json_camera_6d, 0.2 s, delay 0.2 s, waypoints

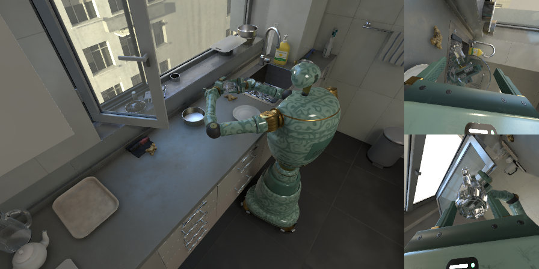R 205 -351 1614, -85 17 -50, 15 98 9, 70. L 148 -352 1587, 41 -46 79, 17 -81 -56, 110. Base. Camera 1137, -3 -71 -71
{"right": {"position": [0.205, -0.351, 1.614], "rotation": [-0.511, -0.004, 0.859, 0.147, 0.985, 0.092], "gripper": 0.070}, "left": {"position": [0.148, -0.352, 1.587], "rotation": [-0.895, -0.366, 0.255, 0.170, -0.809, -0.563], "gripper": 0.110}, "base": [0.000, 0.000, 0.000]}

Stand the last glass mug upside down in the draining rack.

{"right": {"position": [0.249, -0.361, 1.637], "rotation": [-0.463, -0.028, 0.886, 0.228, 0.962, 0.150], "gripper": 0.059}, "left": {"position": [0.125, -0.347, 1.573], "rotation": [-0.898, -0.359, 0.254, 0.168, -0.814, -0.556], "gripper": 0.110}, "base": [0.000, 0.000, 0.000]}
